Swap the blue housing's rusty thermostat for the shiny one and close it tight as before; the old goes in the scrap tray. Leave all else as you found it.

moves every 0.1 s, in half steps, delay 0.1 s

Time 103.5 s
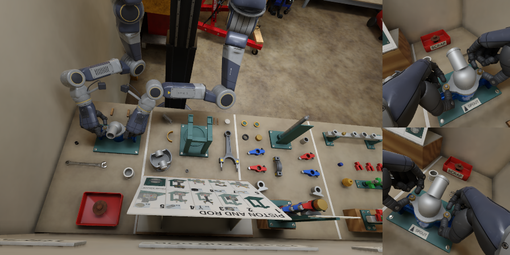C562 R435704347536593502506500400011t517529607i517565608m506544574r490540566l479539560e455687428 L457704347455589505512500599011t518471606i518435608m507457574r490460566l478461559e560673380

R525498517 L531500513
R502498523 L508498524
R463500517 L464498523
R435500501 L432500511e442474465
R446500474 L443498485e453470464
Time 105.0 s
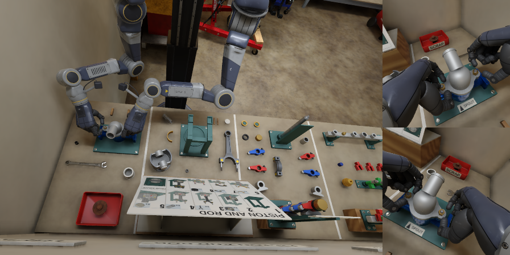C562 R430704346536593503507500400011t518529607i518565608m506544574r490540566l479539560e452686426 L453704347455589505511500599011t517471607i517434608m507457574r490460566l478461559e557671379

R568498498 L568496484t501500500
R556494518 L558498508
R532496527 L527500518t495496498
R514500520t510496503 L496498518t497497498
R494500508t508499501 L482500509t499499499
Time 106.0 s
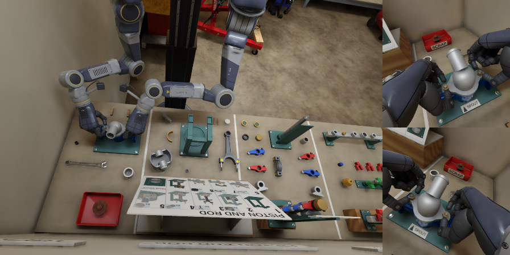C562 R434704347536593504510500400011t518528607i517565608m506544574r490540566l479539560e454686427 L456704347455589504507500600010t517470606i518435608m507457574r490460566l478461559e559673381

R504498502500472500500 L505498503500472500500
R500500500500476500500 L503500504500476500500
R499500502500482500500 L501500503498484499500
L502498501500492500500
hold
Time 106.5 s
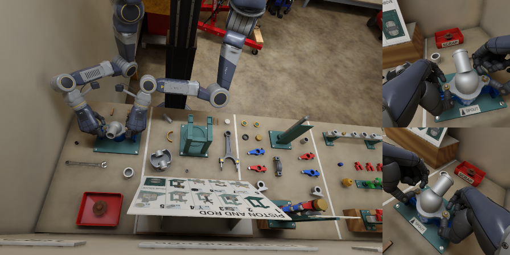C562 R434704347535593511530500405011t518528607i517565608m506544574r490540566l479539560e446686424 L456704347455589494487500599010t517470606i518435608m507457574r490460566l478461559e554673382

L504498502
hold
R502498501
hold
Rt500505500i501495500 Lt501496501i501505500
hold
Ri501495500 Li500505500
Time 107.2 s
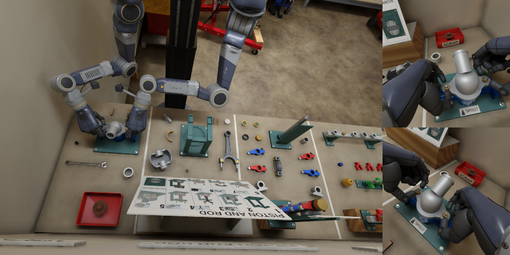C562 R434704347535593511530500405010t518529607i518564608m506544574r490540566l479539560e446686423 L457704347455589494487500599009t517470606i518436608m507457574r490460566l478461559e554673382

Rt500502500i500495500 Lt500500499i500505500
Ri500495500 Lt500503499i500505500
Rt500497500i500497500 Li501503500
Rt501507496i502492495m500500499r500500499l500501499 Lt501492496i502508495m500500498r500500499l501500499
Rt502517490i504484489m500500497r500500497l500500497 Lt502482491i504515489m500500497r500500497l501500497
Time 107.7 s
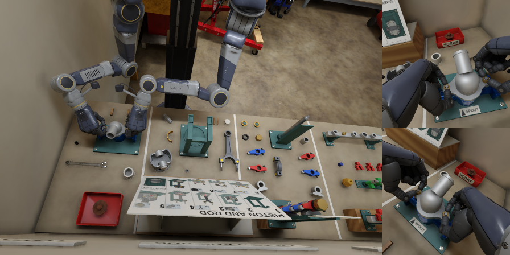C562 R434704347535593511530500405004t518532607i518558609m506544574r490540566l479539560e446686423 L457704346455589494487500599005t518469606i518443609m507457574r490460566l478461559e554673382

Rt503523485i505479483l501500497 Lt503476486i505520483m500500497
Rm500500497r500500497l501500497 Lm500500497r500500497l501500497
R501500503499508502500t503524484i505477482m500500497r500500497l501501497 L502500501498508499500t503476485i505523482m500500497r500500497l501499498
R501500503499522502500m500500497r500500497 L502500501498522499500m500500497l500499498
R501500503500532500500m500500497r500500497l500500498 L502500501500534500500m500500497r500500497l500500498
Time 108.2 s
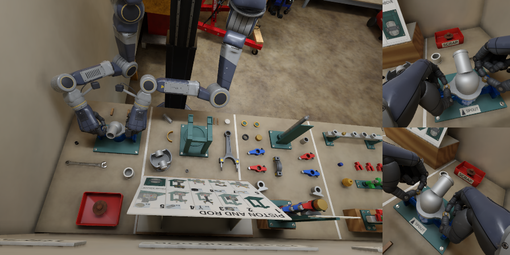C562 R434704347534593510528500404002t518534606i518558608m506544570r490540562l479539556e447686424 L457704347455589495489500599002t518466606i518443609m507456570r491460562l479461555e554673382

R501500503498536499500i505476482m500500497r500501497l500500498 L500500500500538500500i505524481m500500497l500500498e534498490
R501500503498538499500 L500500500499538502500m500500497r500500497l500499498
R501500503500538500500i505476481m501500497r500501498l500501498 L500500500499538502500
R501500503500538500500 L499500502500538500500m500500497r499499498l500499499
R499500502500538500500 L499500502500538500500e523480476
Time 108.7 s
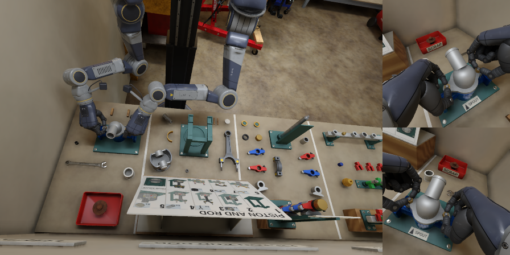C562 R434704347536593498494500400001t515535606i519557609m506544566r491541558l479540553e459687429 L457704347455589510523500597002t519466607i518442609m507456565r491460558l479459552e563673380

R499502502500538500500t507523485m500501498r499501499l500501499 L498500504500538500500
R499502502500538500500 L498500504498538499500t501476483m500499499r500499499l500499499
R499500502500530500500 L497500505498530499500
Rr500502499
L498500508500504500500t500476482r500498499
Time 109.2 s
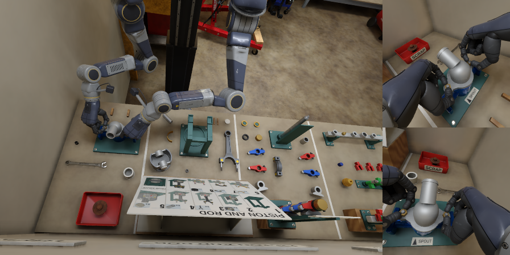C562 R434704347533593486462500408002t514535606i519558610m507545563r490542556l478541551e471686434 L457704346462589524554500584003t520466607i518442609m507455563r490458556l478458551e568667373

R497502501500502500500
hold
Rt504513493i502486491 Lt499487492i503514492r500501500
Rt499500500i500499500 Lt500500501i500501500
Rt499498500i499502500 Lt500502500i500499500
Rt499497500i498503500 Lt501503500i500497500
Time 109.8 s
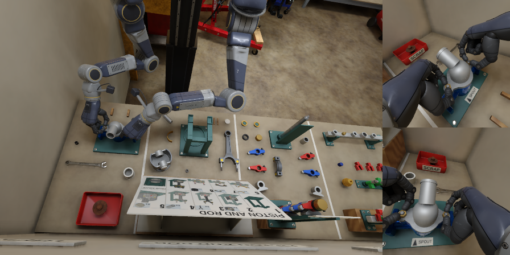C562 R434704347533593486461500408002t514534606i520557610m507545563r490543556l478542551e471685434 L457704346462589524554501584003t520466607i518442609m507455563r490458556l478458551e568667373

Rt500496500i499505500 Lt501505500i500496500
Rt501493501i499508499m500499503r500499502l500499501 Lt499506500i499493499m500501503r500501502l500501501
R504498502t502496500i499506499m500499507r500496504l501497503 Lt498503499i499494498m500501506r500501504l501503503
Rt503499500i500503499m500498507r500499505l501498505 Lt497500499i499497499m500500506l500501504
Ri500500499m499500506r500499503l500499503 Lm500500506r500501506l500501503
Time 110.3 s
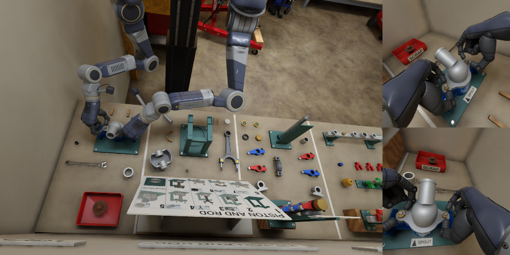C562 R433704347533593486461500408013t514527607i518566609m507544566r490541558l478540552e471685434 L456704347462589525555500584012t520472607i517435608m507456566r490459558l478459552e568667373

Rm499500505r500501504l500500502 Li500501500m500500506
R501498503500496500500t501501500r500500504l500500502 L502500501500494500500r500500504l500500503
R501498503500486500500 L502500501500486500500r500500502
R500500500500474500500r500500502l501500502 L503498504500476500500r500500502l500500503
R500500500500462500500i500499500r500500502 L503498504500462500500
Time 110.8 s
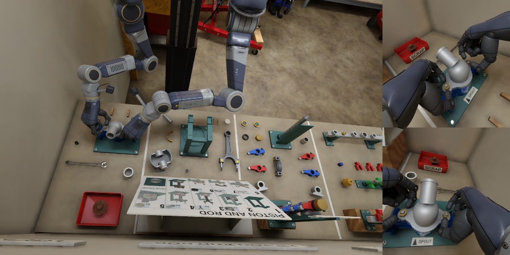C562 R434704347534593487465500406011t517529606i518566608m506543573r490541564l478539557e469686434 L457704347461589523551500586011t518471606i517434608m507456574r490460564l478460557e567668374

R500498500500454500500r500499501l500500502 L500500504500454500500l501501502e474520525
R500498500500452500500r500499501 L500498504500450500500
R500498500500452500500l500500501 L501498503500450500500
R502498501500452500500e435496477 L501500503497452501500
R504498502500458500500 L503500504498460499500
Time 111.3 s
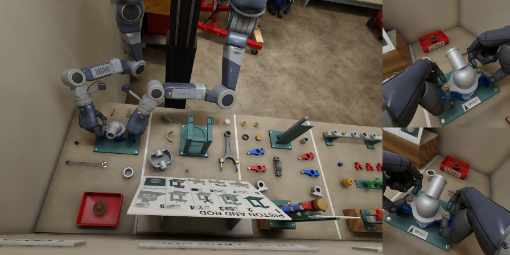C562 R434704347536593502507500400010t517529606i518565608m506543574r490540566l478539559e455687427 L457704347455589505511500599011t518471606i517434608m507456574r490460566l479461560e560673381

R502500501500472500500 L503498504500470500500
R504498500500484500500 L502498501500482500500
R504498502
hold
hold
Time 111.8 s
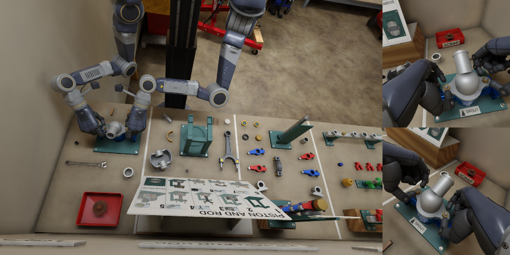C562 R434704347534593511530500405010t517529606i518565608m506543574r490540566l479539559e446685424 L457704346455589494486500599011t518471606i517434608m507456574r490460566l479461560e553673382

hold
Rt500505500i500495500 Lt500495500i501505500
hold
Ri500495500 Li501505500
Ri500495500 Lt500501500i500505500
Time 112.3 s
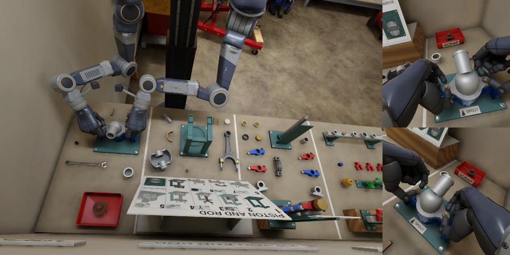C562 R434704347534593511530500405005t517533607i518561608m506543573r490540566l479539559e446685424 L457704346455589494487500599005t518467606i518439608m507456574r490460566l479461560e553673382

Rt500497500i501495500 Lt500503500i500505500
Rt500497499i500499499 Li500505500
Rt501507496i502491495m500500499r500500499l500500499 Lt500496498i501504498
Rt502518491i503484489m500500497r500500497l501500497 Lt501486493i502511492m500500498r500500498l500500498
Rt504524486i505479484 Lt502478488i504518486m500500497r500500497l501500497
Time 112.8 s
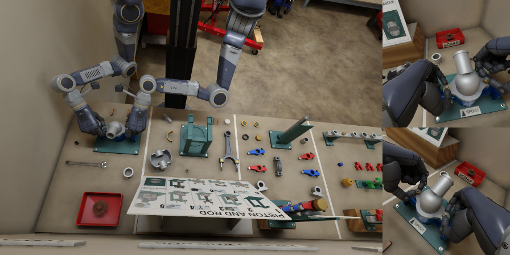C562 R434704347534593511530500405003t517533606i519558608m506543573r490540565l479539559e446685424 L457704346455589494487500599003t518468606i518443608m507456574r490460566l479461560e553673382

Rt503523486m501500497r500500497l501501497 Lt502484491i504515489m500500497
R503500504500508500500t503524485i505476482m501500497r500500497l501501497 L503498504499508502500t502485492m500500497r500500497l501499497
R503500504500522500500m500500497r500500497 L501500503500522500500t502483490i504517487m500500497r500500497e523500494
R503500504500534500500m500500497r500500497l500500498 L501500503500534500500t502481488i504519485m500500497l500500498
R503502504500538500500m500500497r500500497l500500498 L501498503500538500500t502479486i505521484m500500497r500500497l500500498
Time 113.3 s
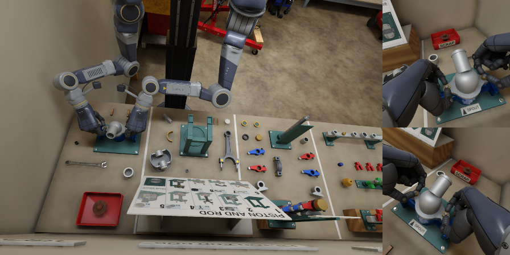C562 R434704347535593507519500402002t516534606i518558609m506543568r491540560l479540554e448686425 L457704346455589499498500600002t519466606i518443608m507456569r491460561l479460555e556673382

R503502504500538500500 L501498503500538500500t501483489i504518487m500500497l500500498
R503502504499538502500m500500497r499501498l500501498 L498498504500538500500t499484489i503517488m500500497r500499497l500499498e529490485
R503502504499538502500 L498498504500538500500t499481488i504519487m500500497l500499498
R504502502500538500500 L498498504499538502500t499479486i505520485m500499498r499499498
R504502502500538500500t507523485m500502499r500501499l500501499 L499498506499538502500t499478484i505521484r499499499l500499499
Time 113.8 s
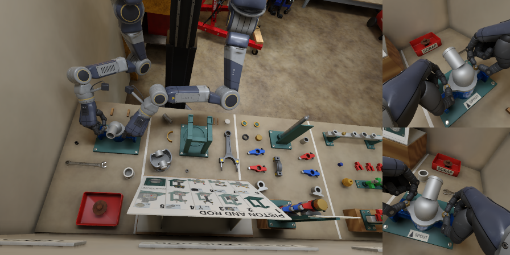C562 R433704347535593494484500401001t514534606i519557609m507543564r490541557l479541551e462687430 L457704346457589515533500594002t521466607i518443608m507456564r491459557l479459552e564672379

R504502502500538500500 L499498506500540500500m500499499
R502502501500530500500 L499498506500532500500r500498499l500499499e512474470
R504502502r500502499
hold
hold
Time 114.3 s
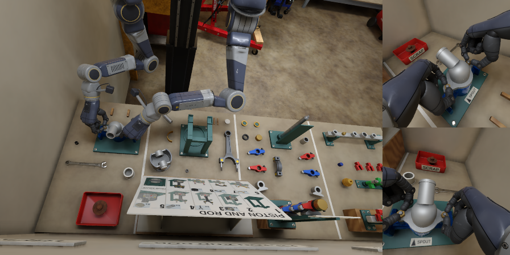C562 R433704347533593486461500408002t514534606i519557609m507545563r490543556l478542551e471686434 L457704346462589524554500584002t522466607i518443608m507455563r490457556l478458551e568667373

Rt504513493i502487492 Lt498488493i503512493
Rt499500500i500499500r500499500 Lt500501500i500501500
Rt499498500i499501500 L500498509t500502500i500499500
Rt499497501i497503500 Lt501503500i500497500
Rt500496500i499505500 Lt501505500i500497499
Rt500492499i498510499m500499503r500499502l500499501 Lt499508501i499493499m500501503r500501502l500501501
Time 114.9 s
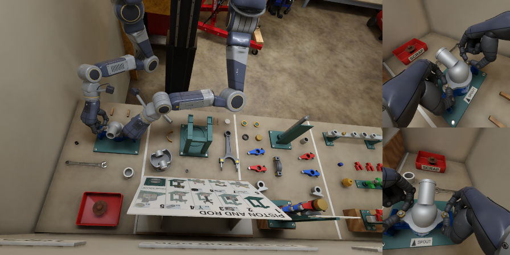C562 R434704347533593486461500408005t514532607i519559609m507545563r490542556l478542551e471685434 L457704347461589525555500584006t522468607i518440608m507455563r490457556l478458551e568667373

Rt501487500i498516499m500499507r500499504l500499503 Lt496513500i498483499m500501507r500503503l501502505
Rt500488501i498516499m500498507l501498506 Lt494513500i498483500m500502507r500502506l500501504
Rt501492501m500500506r500499506l500500504 Li499490500m499500506r500501504l501502504
Rm500500505l500500502 Lm499500505l500501504
Rt501498500i500501500r500500504l500500502 Lr500500502l501501504
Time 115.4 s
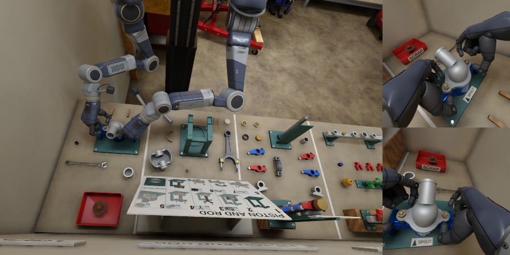C562 R434704347533593486461500408028t514518607i516577608m507543570r490541561l479540556e471685434 L457704347462589525555500584029t517483607i516422607m507457570r490460561l478460555e568667373

Rt501499500r500500502 Lm500500502r500500502l500500502
R502496501r500500502 L502496501r500500502l500500502
R502494501l500500502 L502494501r500500502l500500501
R501484503 L501484503r500500502
R501466503 L503466504r500500502
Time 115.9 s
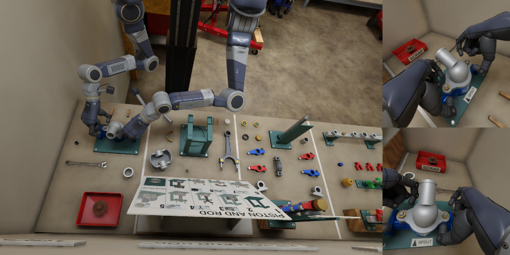C562 R434704347533593486461500408030t516516607i516578608m507544574r490540566l478540558e471686434 L457704347462589525555500584030t516484607i516422607m506457574r490460564l478461559e568667373

R501450512500492500500l501499501 L505450512500492500500
R499444524500478500500 L508444524500478500500
R498442532500468500500 L512444535500470500500
R496446536500466500500 L515446538500466500500e484506506
R496450536501464498500 L516450537500464500500
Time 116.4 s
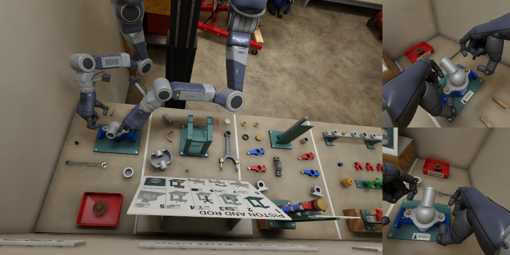C562 R433691351534594491474500403030t516516607i516578608m507544574r490540566l479539560e462687430 L458691351459589519542500591030t516484607i516422607m506457574r490460566l479461560e567668374

R496450536501464498500 L514452536500464500500
R496458531500468500500 L513458533501468498500
R499468524500476500500 L510468525501476498500
R502480514501486498500e470494498 L506480516500486500500
Re483496503
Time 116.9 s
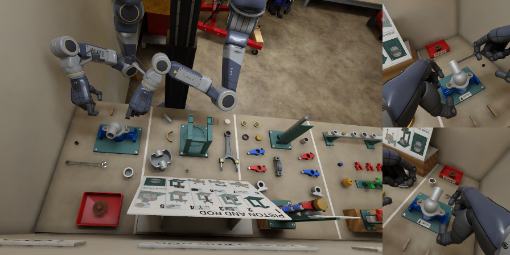C562 R432679360535594501504500400030t516516607i516578608m507544574r490540566l479539560e447686424 L461679359455589506513500599030t516484607i516422607m506457574r490460566l479461560e559668374

hold
L504500502
hold
R501498503
hold
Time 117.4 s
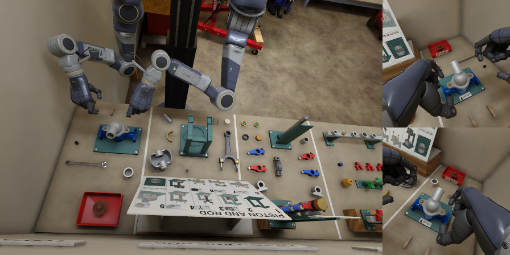C562 R432678360536593503506500400030t516516607i516578608m507544574r490540566l479539560e445685425 L462678360455589505511500599030t516484607i516422607m506457574r490460566l479461560e558668374

hold
hold
hold
hold
hold
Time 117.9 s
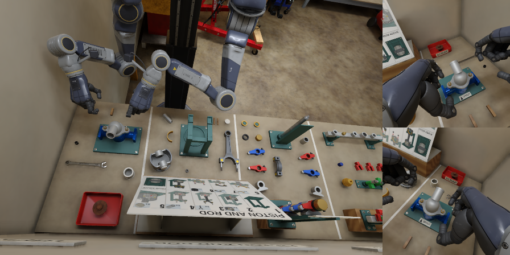C562 R432678360536593502506500400030t516516607i516578608m507544574r490540566l479539560e445685425 L462678360455589505511500599030t516484607i516422607m506457574r490460566l479461560e558668374

done
